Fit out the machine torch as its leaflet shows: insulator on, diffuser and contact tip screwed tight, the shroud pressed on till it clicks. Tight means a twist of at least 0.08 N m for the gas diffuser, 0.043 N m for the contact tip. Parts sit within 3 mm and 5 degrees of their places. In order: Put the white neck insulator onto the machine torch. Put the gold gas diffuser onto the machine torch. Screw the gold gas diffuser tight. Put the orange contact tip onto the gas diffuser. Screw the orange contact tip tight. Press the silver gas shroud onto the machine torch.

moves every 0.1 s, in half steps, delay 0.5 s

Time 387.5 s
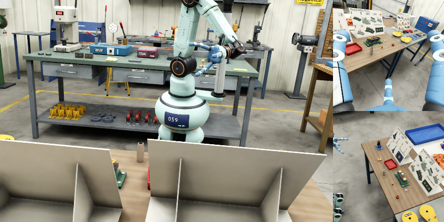C519 R544551594425512435439527575142t500418647i571541647m429541647e535482663

hold
B503502500
B512507500
B524514501
B535521502
B544526502
B550529502
B552530502
B551530502
B549529502
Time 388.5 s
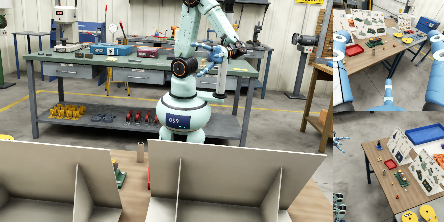C519 R546551587425512434439528574142t500418647i571541647m429541647e536482657

B542525501
B535520501
B523514501
B511507501
hold
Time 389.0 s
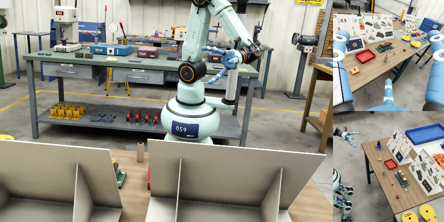C519 R556551555426512434438527574142t500418647i571541647m429541647e545482628

hold
hold
hold
hold
hold
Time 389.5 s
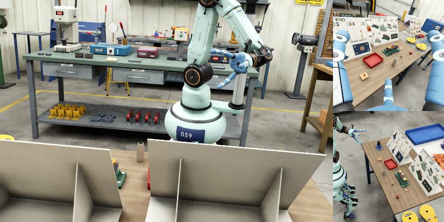C519 R561551540426512434438527574142t500418647i571541647m429541647e551482609

R497500500t500501500i499500500m501500500
R483508495503500494500t500512500i490494500m510494500
R463516490505502486500
R441524484509504478500t500511500i491495500m509495500
R429532480510506474500t500507499i491495499m509495499
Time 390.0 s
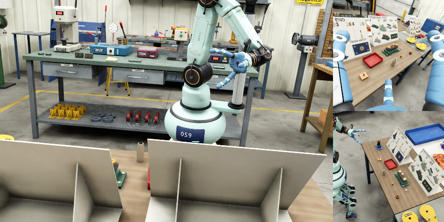C519 R560551541426512434438527574142t500418647i571541647m429541647e550482610

R417536477509508470500t500506500i491495500m509495500
R411540475507512469500t500505500i491495500m509495500
R409540475508514471500t500506500i490494500m510494500
R411540475506514473500t500507500i490494500m510494500
R410540473505514472500t500508500i490494500m510494500
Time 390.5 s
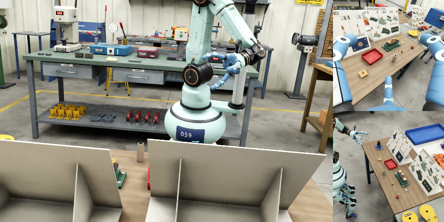C519 R551555538427524436443530577122t500431647i560535647m440535647e545481613

R409540472503514473500t500508500i490494500m510494500
R410540473503512476500t500508500i490494500m510494500
R411540475502512477500t500508500i490494500m510494500
R407542473499510477500t500508500i489494500m511494500
R406540472496508477500t500511500i489494500m511494500
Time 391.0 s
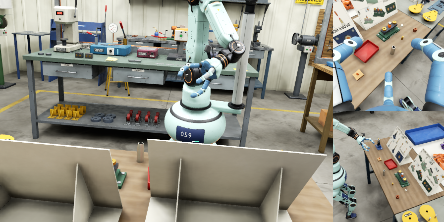C519 R526567531429548448463538585094t500441647i546526647m454526647e539481622

R407542473495508476500t500512500i495497500m505497500
R409542475495506476500t500512500i495497500m505497500
R409540475494504478500t500512500i497498500m503498500
R407542473494502478500t500503499i494496498m506496498
R406542475491500478500t500513496i481489492m519489492
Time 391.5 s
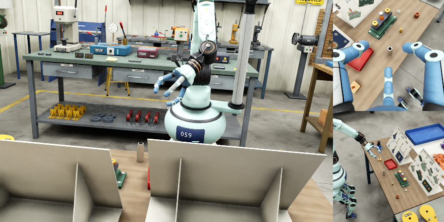C519 R501579524437564457482542589063t500453647i531518647m469518647e542481618

R404542473488500478500t500504499i496498499m504498499
R406542475487498479500t500513496i488493494m512493494
R404542473484494479500t500498502i510506504m490506504
R404540473481492479500
R404538473480492481500m490506504
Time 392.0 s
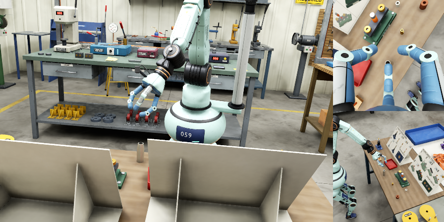C519 R476591516451575456497549587041t500468646i523513646m477513646e537484603

R403542475478490482500
R406542475477488484500
R403544475475486485500
R406544475474484487500
R414542477473484491500
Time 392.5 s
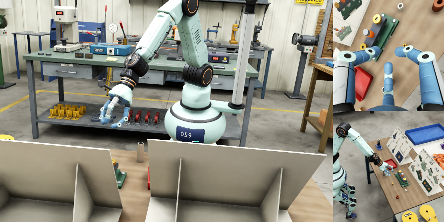C519 R451603509469576443505561579034t500474646i521512646m479512646e519493589

R426538480476484494500
R447528486480488498500
R463520493486492500500
R481510494492496500500
R494504497
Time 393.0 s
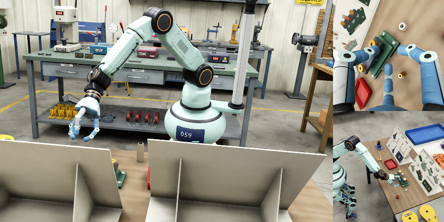C519 R427615502488566425506575565039t500472646i524514647m476514646e493512582

hold
hold
R494516486
R488530475
R486538468
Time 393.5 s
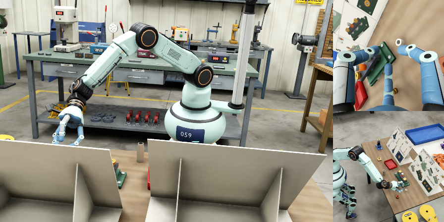C519 R416620499496556417503583555039t500472646i524514647m476514646e479528581

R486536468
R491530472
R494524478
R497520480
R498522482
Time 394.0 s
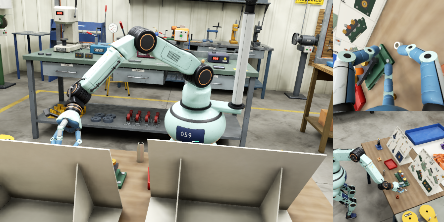C519 R414624496496555417503583555039t500472646i524514647m476514646e477532579

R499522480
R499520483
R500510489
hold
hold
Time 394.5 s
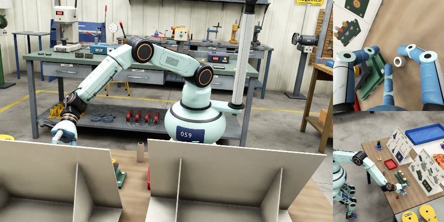C519 R412632489496556417503583555039t500472646i524514647m476514646e475542575

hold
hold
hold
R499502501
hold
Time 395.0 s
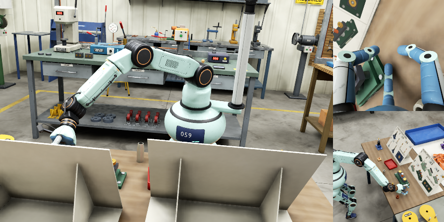C519 R412635486496555417503583555039t500472646i524514647m476514646e474546573

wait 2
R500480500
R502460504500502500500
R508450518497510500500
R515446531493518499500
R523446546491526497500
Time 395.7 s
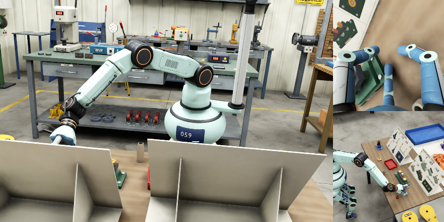C519 R412635486496555417503583555039t500472646i524514647m476514646e474547573

R529450560494532497500
R533468572499536499500
R537486578503536497500
R537502578508536497500
R533510572511532497500
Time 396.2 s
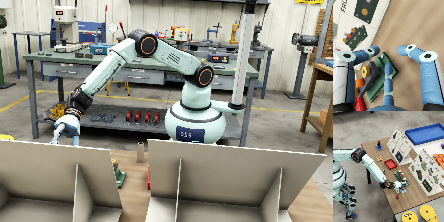C519 R414623491488552416509585552039t500472646i524514647m476514646e478535576

R527514559510524498500
R518512539508516500500
R509508520504510498500
hold
hold
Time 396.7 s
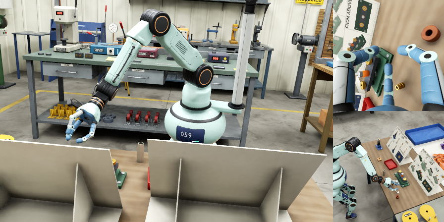C519 R422618511461554425526584547039t500472646i524514647m476514646e490514582

hold
R500500500
hold
R494508495
R484522485
R479534478
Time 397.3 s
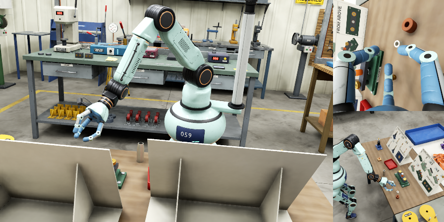C519 R425620519454557432532582547039t500472646i524514647m476514646e495509583

R477538475
R478534477501500501500
R482528481
R487522485
R490522485
R490522485
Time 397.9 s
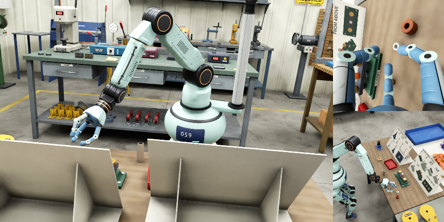C519 R422624516454557432532582547039t500472646i524514647m476514646e492513580

R490520485
R493516488
hold
hold
hold
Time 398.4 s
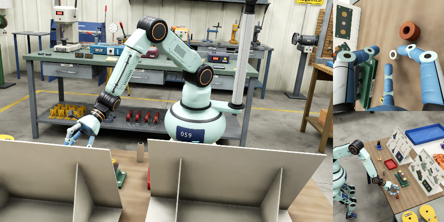C519 R418632511454557432532582548039t500472646i524514647m476514646e487521576

hold
Ri491495500m509495500
hold
hold
hold
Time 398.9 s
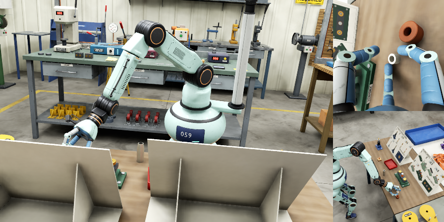C519 R416635508454557432532582548039t500472646i524514647m476514646e486525574

Ri496498499m504498500
Ri494497498m505498499
Ri492497497m507497498
Ri490497497m508498497
Ri489498497m509498496
Rm510500495
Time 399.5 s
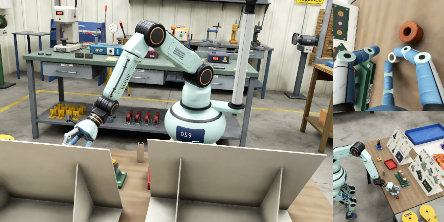C519 R416635508454557432532582548028t500472646i517510647m483509647e486525574

hold
hold
R500480500
R503460500500500497500
R524450498503500494500
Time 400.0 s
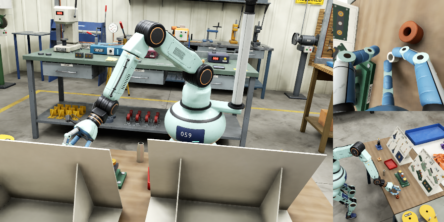C519 R416635508454557432532582548026t500472646i515508647m484508647e486525574

R548452493504498490500
R575462488507494487500
R594474487509494484500
R603480487512494484500
R604482485514492485500
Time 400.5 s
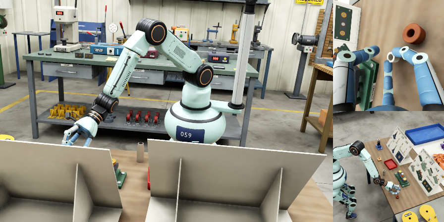C519 R417631508454558432532582548026t500472646i515508648m484508646e488522576

R603482484512490487500
R603482484511490488500
R606482484511490491500
R604482485512492493500
R607482485511490494500
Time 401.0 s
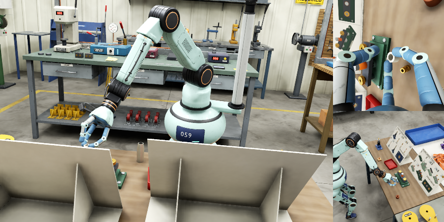C519 R438621505464567435540574555026t500472646i515508648m484508646e501508578

R604484485510490495500
R604484485510488498500
R606484487508488500500
R603486487507488501500
R606486487506488503500
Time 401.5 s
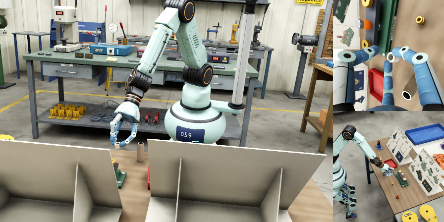C519 R466616502476577441541563566026t500472646i515508648m484508646e516499580

R606484487504488501500
R606486487503488503500
R604486488502486504500
R606486487499486504500
R603484487496488504500
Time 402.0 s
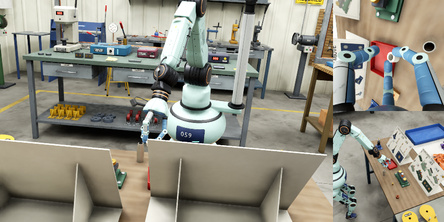C519 R495611498482582445534557574026t500472646i515508648m484508646e529493584

R603484487496488504500
R606484487496486504500
R604482485493486504500
R601482485490488505500
R603482487490488505500
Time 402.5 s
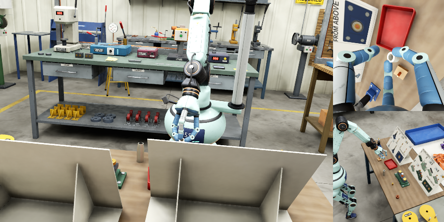C519 R527606494485582445521557579026t500472646i515508648m484508646e541489588

R604482488489488503500
R604482488487488502500
R601482485486490500500
R601482485484490499500
R603484487483490498500
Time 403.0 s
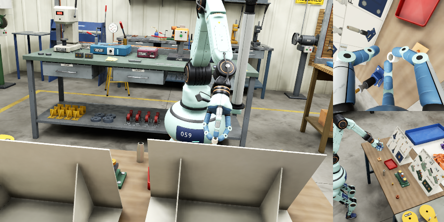C519 R553601491487578439510562578026t500472646i516508648m484508646e547489588

R604482488481490496500
R594484490483492495500
R582486489484492493500
R559490492489494495500
R541492494491496497500
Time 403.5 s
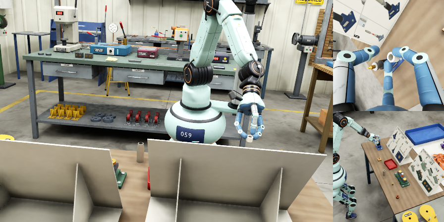C519 R581597487491570429501571570026t500472646i516508648m484508646e556491586

R521496498
hold
R500500500499500499500
hold
hold
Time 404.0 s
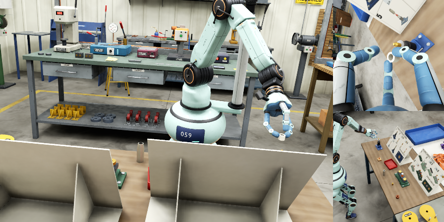C519 R605592484499559420500580559026t500472646i516508648m484508646e565494583

R487506479
R475512460499500501500
R472518454497500503500
R478518463
R488520481
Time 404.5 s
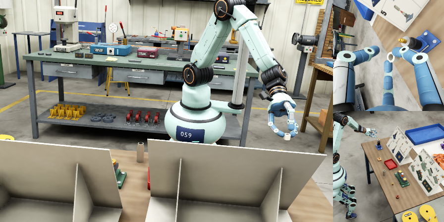C519 R608592484500557418500582557026t500472646i516508648m484508646e567495583

R497522494
R500522500
R500522500
R500520500
R500520500
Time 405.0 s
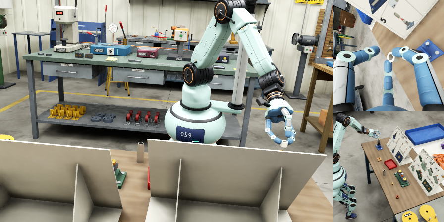C519 R602595475499557418499582557026t500472646i516508648m484508646e567498577

R500522500
R500518500
R501512499i499503499m501500501
Ri498506497
R501502499i496507497
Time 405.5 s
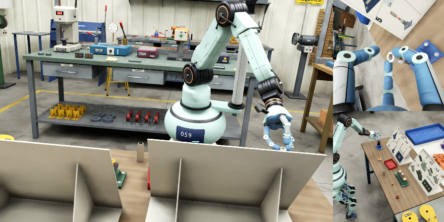C519 R602601474499556417499583556026t500472646i516506648m484509646e568501574

Ri493507496m503499501
R500502500i504508498m492505501
Ri508507498m490507499
Ri512504499m492506498
Ri510500502m493504499
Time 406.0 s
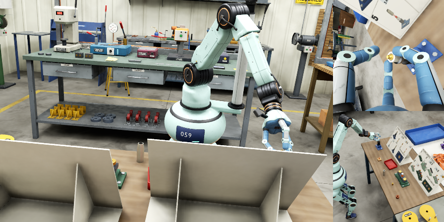C519 R602605474499556417499583556027t500472646i518508647m484509647e569502572

Ri503498503m498501500
Ri499497502
Ri497498501m501499500
hold
hold
